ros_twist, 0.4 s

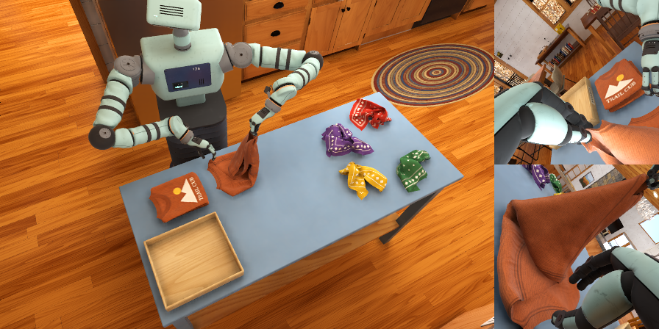R 340 15 922, 32 19 -93, 50 80 34, 38, tips 13 15 104, 18 64 105, 3 66 105. L 409 197 1117, 8 -16 -98, -42 89 -18, 0, tips 12 -36 105, 19 -42 106, 4 -38 104. Base. Camera 1192 -81 2098, -54 18 -82, 27 96 3

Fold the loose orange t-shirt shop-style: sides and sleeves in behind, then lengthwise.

right_twist: {linear: {x: 0.058, y: -0.020, z: 0.016}, angular: {x: -0.61, y: -0.20, z: -0.32}}
right_gripper: {position: 0.040}
right_thumb: {thumb_x: 0.000, thumb_y: 0.000, thumb_z: 0.000}
right_index: {index_x: 0.000, index_y: 0.000, index_z: 0.000}
right_middle: {middle_x: 0.000, middle_y: 0.000, middle_z: 0.000}
left_twist: {linear: {x: -0.041, y: -0.039, z: 0.012}, angular: {x: 0.00, y: 0.00, z: 0.00}}
left_gripper: {position: 0.000}
left_thumb: {thumb_x: 0.000, thumb_y: 0.000, thumb_z: 0.000}
left_index: {index_x: 0.000, index_y: 0.000, index_z: 0.000}
left_middle: {middle_x: 0.000, middle_y: 0.000, middle_z: 0.000}
cmd_vel: {linear: {x: 0.000, y: 0.000}, angular: {z: 0.000}}
